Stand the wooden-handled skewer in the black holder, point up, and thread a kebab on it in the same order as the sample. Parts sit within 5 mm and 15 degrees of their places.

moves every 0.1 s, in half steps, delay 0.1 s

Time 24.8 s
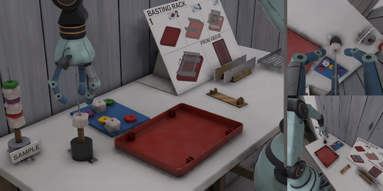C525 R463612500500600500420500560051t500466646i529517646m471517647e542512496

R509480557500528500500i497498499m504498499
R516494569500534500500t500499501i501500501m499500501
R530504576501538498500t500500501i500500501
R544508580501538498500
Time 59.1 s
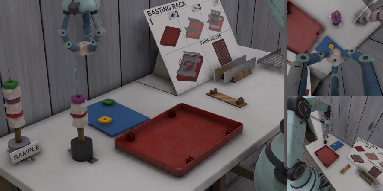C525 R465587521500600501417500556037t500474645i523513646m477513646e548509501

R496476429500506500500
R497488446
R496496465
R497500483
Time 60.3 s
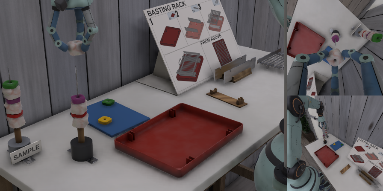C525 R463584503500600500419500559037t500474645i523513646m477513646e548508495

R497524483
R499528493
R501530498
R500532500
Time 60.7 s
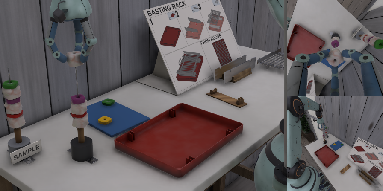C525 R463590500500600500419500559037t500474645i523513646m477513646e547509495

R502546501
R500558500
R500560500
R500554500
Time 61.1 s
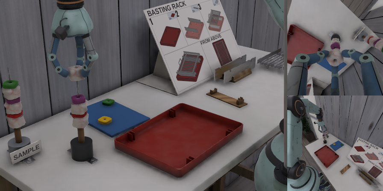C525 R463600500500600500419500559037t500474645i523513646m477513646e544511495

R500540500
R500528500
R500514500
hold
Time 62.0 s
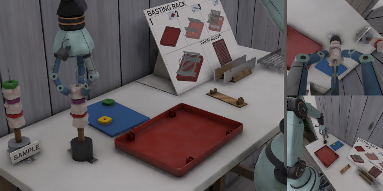C525 R463609500500600500419500559037t500473646i523513646m477512646e542512495

Rt500496500i504502500m497502500
Ri503502500
Rm497502500
Rt500498500i502501500m497502500
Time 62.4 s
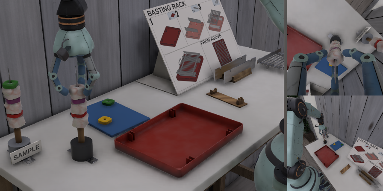C525 R463609500500600500419500559046t500469646i527515646m473515646e542512495

Ri502501500
Rt500498501
Ri501501501
Rm500501501
hold
Rm500501500
R500492500
R500480500
R501464507t500503499i496498499m503498499
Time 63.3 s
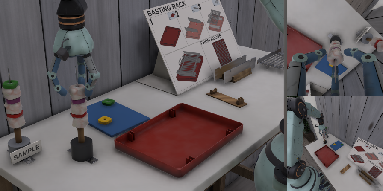C525 R463607500500600500419500559051t500467647i529517647m471517646e543511495

R503450521t500506498i492496497m508495498
R506456549t500502500i498499500m501499500
R508480581t500504499i495497499m504498499
R511512598t500498501i503502501m497502501
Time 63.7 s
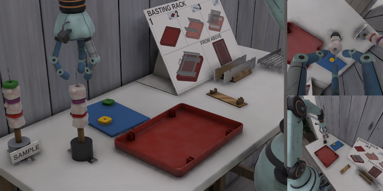C525 R464599507500600500419500559042t500471646i525514646m475514646e546510499

R512538596
R514552593
R516558589
R516560589
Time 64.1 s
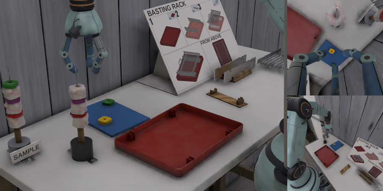C525 R467607528500600499419501559046t500469646i527516646m473516646e544514507

R514560588
R514560588
R514560588
R513560586
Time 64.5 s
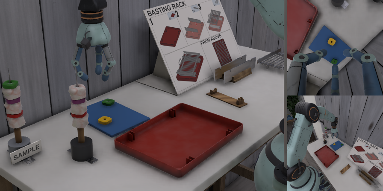C525 R470620548501600499419501559046t500469646i527516646m473516646e540520517

R512560587
R513558581
R512554570
R508542553
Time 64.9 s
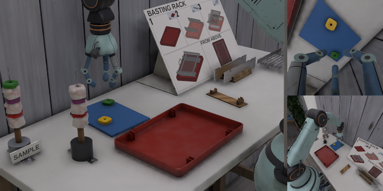C525 R473633566501600499419501559046t500469646i527516646m473516646e536530527

R507530537
R505518522
hold
hold
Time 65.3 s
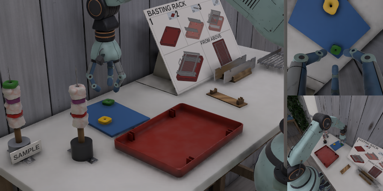C525 R474639573501600500419501559046t500469646i527516646m473516646e536533530

hold
hold
R498510499
R498520499
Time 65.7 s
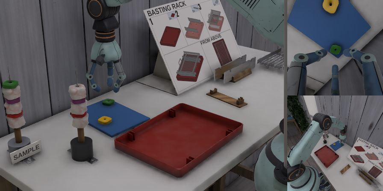C525 R474639573500600500419500559046t500469646i527516646m473516646e535534530

R498532499
R498538499
R498538499
R500530500
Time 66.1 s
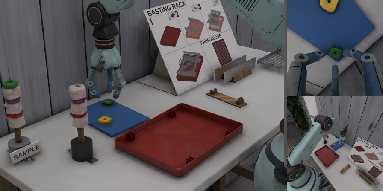C525 R474647573501600500419501559046t500469646i527516646m473516646e533538532

R500522500
R500516500
R500508500
hold
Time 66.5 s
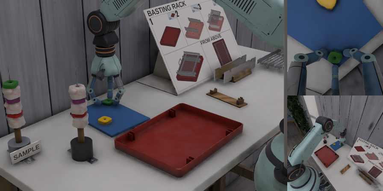C525 R473651573500600500419500559046t500469646i527516646m473515646e532539532

hold
Rt500506500i496497500m504497500
Rt500511500i491494500m509494500
Ri491494500m509495500
Rt500503499i496498499m504498499
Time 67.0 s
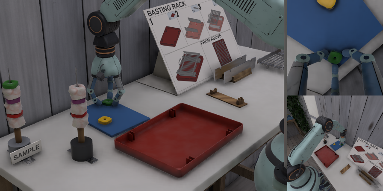C525 R473651573500600500419500559034t500476647i522513646m478513646e532539532

Rt500505497i493496496m507496496
hold
Ri493496497m507496497
hold
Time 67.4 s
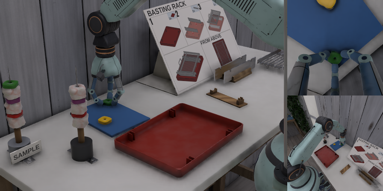C525 R474651573500600500419500559032t500477646i521512646m479512646e532539532

R500502500
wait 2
R500488500
R500474500
R501452498
R499434493
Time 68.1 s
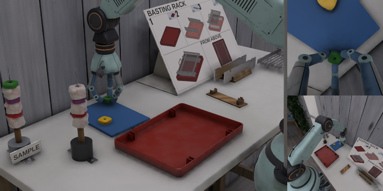C525 R474645573500600500419500559032t500477646i521512646m479512646e534536531

R495422473
R493422453
R492424437500502500500
R489426429
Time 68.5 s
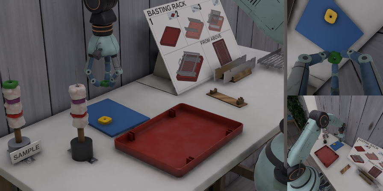C525 R472628564500600501419500559032t500477646i521512646m479512646e538525524

R489428429498500499500
R489428429
R487428428
R488428426
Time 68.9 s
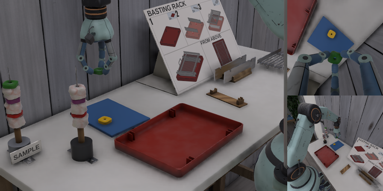C525 R470612548500600500419500559032t500477646i521512646m479512646e543517514

R489430429
R489430429
R488430426
R488432426
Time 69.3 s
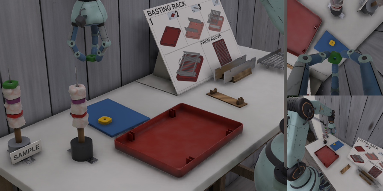C525 R467597532500600500419500559032t500477646i521512646m479512646e547511506

R486440421
R487450414
R487466419
R489480429
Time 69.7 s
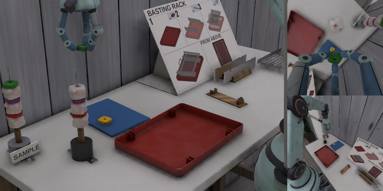C525 R465586514500600500419500559032t500477646i521512646m479512646e549508499

R492490447
R494496466
R497500483
hold
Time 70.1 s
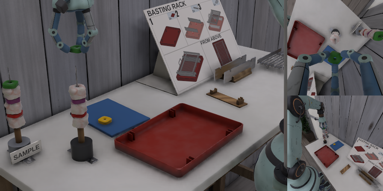C525 R463584505500600500419500559032t500477646i521512646m479512646e548508496

hold
hold
R500506491
R498514481
R497520474
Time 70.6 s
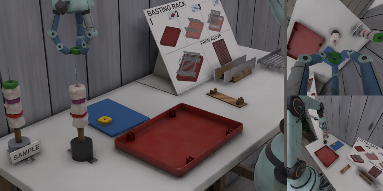C525 R463586503500600500419500559032t500477646i521512646m479512646e548508496

R497522474
R498526481
R500528491
R501530498
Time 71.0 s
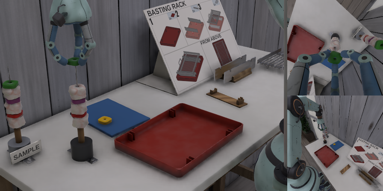C525 R463591499500600500419500559032t500477646i521512646m479512646e547509495

R500534500
R500542500
R500548500i494496498
R500540500
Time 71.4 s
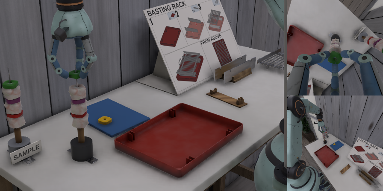C525 R462600499500600500419500559032t500477646i521512646m479512646e545510495

R502528501
R502514501
R500504500
hold
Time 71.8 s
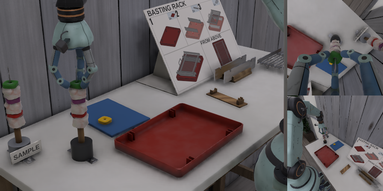C525 R463604499500600500419500559032t500477646i521512646m479512646e544511495

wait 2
Rt500502499i497498499m503498499
Rt500499500i499500500m501500500
Rt500498500i502501500m498501500
Rt500496500i504502500m496502500
Rt500493500i505503500m494503500
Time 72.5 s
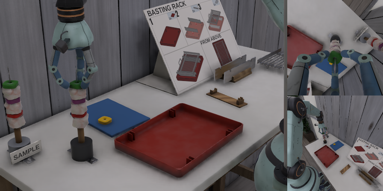C525 R463604499500600500419500559035t500475646i523513646m477513646e544511495

Rm496503500
hold
Ri501501500
Rm499501501
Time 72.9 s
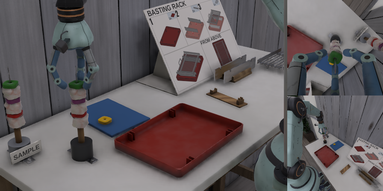C525 R463604499500600500419500559047t500469646i527515646m472516647e544511495

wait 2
R500486500
R500470500t500493501i506504501m495503500
R504450497t500488501i510506501m491505500
R513436491i509505500
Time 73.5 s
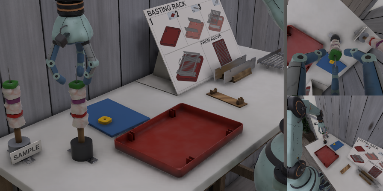C525 R463598499500600500419500559059t500462647i532518647m468519647e546509495

R540442470t500495500
R567456452
R580464443
R581468441
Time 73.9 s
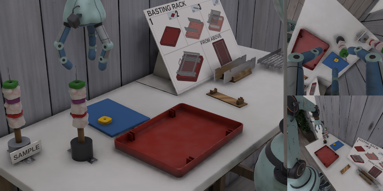C525 R475587490499600500419499559069t500457647i537521647m463521647e559501492

R574474446
R562480456
R544484468
R528488478
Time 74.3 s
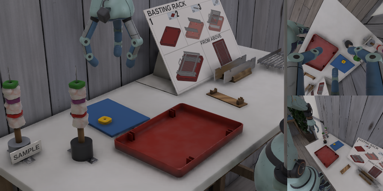C525 R489582480499600500419499559070t500457647i537521647m463521647e572496491

R514496489
hold
R500500500
hold
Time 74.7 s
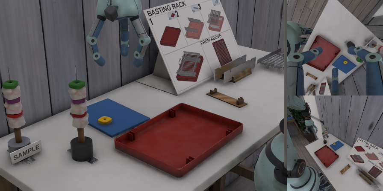C525 R491582479500600500419500559070t500457647i537521647m463521647e574496491

hold
hold
hold
hold
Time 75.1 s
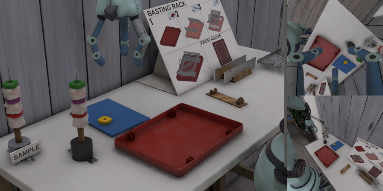C525 R491582479500600500419500559070t500457647i537521647m463521647e574496491

hold
hold
hold
hold
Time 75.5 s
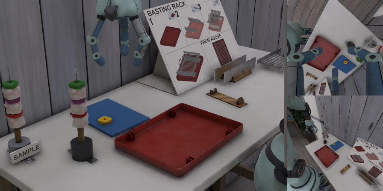C525 R491582479500600500419500559070t500457647i537521647m463521647e574496491

done
